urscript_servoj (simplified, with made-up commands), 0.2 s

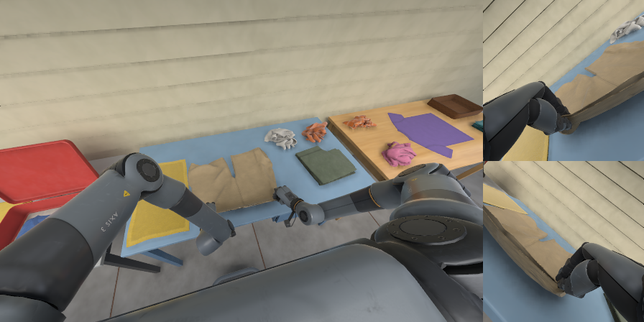R joints 33 66 -105 83 -72 -43 161, 436 -282 918, 35 8 -93, 91 20 36, 0, tips 14 41 123, 24 48 124, 6 54 125, -13 48 121. L joints 78 4 -137 88 -164 75 -27, 438 42 923, 33 0 -95, -95 0 -33, 0, tips 16 -36 125, 24 -51 125, 6 -51 126, -13 -48 120. Torso joints 937. Base. Head -14 52. Camera 123 -19 1685, 60 -15 -78, -25 -97 0
right: servoj([0.5812, 1.1449, -1.8309, 1.4500, -1.2557, -0.7523, 2.8071])
right: rq_move(255)
right: set_thumb([0.014, 0.041, 0.123])
right: set_index([0.024, 0.048, 0.124])
right: set_middle([0.006, 0.054, 0.125])
right: set_ring([-0.013, 0.048, 0.121])
left: servoj([1.3597, 0.0657, -2.3913, 1.5346, -2.8548, 1.3159, -0.4680])
left: rq_move(255)
left: set_thumb([0.016, -0.036, 0.125])
left: set_index([0.024, -0.051, 0.125])
left: set_middle([0.006, -0.051, 0.126])
left: set_ring([-0.013, -0.048, 0.120])
set_torso([0.937])
set_base([0.000, 0.000, 0.0000])
set_head([-0.2498, 0.9012])

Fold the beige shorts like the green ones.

right: servoj([0.5508, 1.1059, -1.8511, 1.3966, -1.2943, -0.7677, 2.8393])
right: set_thumb([0.021, 0.067, 0.110])
right: set_index([0.022, 0.033, 0.117])
right: set_middle([0.006, 0.044, 0.121])
left: servoj([1.2968, 0.0197, -2.4242, 1.4872, -2.8602, 1.3204, -0.4408])
left: set_thumb([0.021, -0.072, 0.109])
left: set_index([0.022, -0.031, 0.116])
left: set_middle([0.006, -0.039, 0.120])
left: set_ring([-0.012, -0.048, 0.120])
set_torso([0.939])
